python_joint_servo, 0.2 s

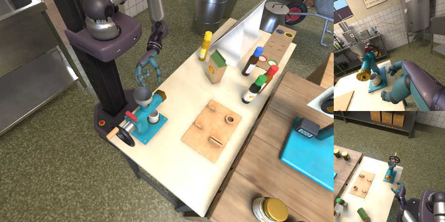R joints -91 82 -69 136 25 28 153, 375 -79 104, 70 -46 -55, -53 -85 4, 54, tips 15 12 124, 24 81 125, 7 81 125, -10 40 66, -21 39 60. Torso joints 708. Base. Camera 677 -454 649, -26 46 -85, 83 55 4
arm.servo_j([-1.597, 1.426, -1.210, 2.380, 0.432, 0.483, 2.664])
arm.gripper.move(0.054)
arm.move_thumb(0.015, 0.012, 0.124)
arm.move_index(0.024, 0.081, 0.125)
arm.move_middle(0.007, 0.081, 0.125)
arm.move_ring(-0.010, 0.040, 0.066)
arm.move_little(-0.021, 0.039, 0.060)
torso.move(0.708)
base.move(0.000, 0.000, 0.000)

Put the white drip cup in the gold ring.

arm.servo_j([-1.597, 1.428, -1.208, 2.379, 0.432, 0.482, 2.665])
